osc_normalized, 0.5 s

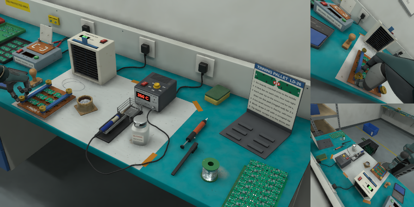R 400 301 49, 0 0 -100, 77 63 0, 9, tips 14 29 124, 16 62 126, 6 44 71. Base. Camera 832 -947 917, 6 80 -60, 100 -7 0

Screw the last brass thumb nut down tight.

[0.000, 0.000, 0.000, 0.000, 0.000, 0.000, 0.66, -0.070, -0.081, 0.013, 0.042, 0.078, 0.013, 0.000, 0.000, 0.000, 0.000, 0.000, 0.000]
